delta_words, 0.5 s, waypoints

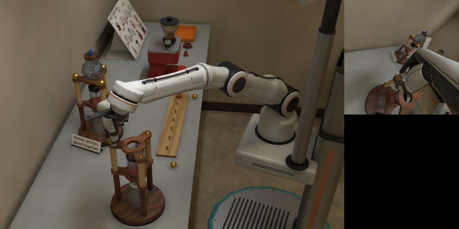R -214 917 1123, -1 100 5, -41 -5 91, 18, tips 22 39 177, 22 94 178, 9 61 106, -14 59 92, -31 57 83. Base. Camera 1244, 0 59 81, 100 1 0

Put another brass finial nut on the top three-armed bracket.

R right 2 up 22 away 1 ccw 16 open 3t500499500i500503500m500500500r500499502l501498502 B500500500
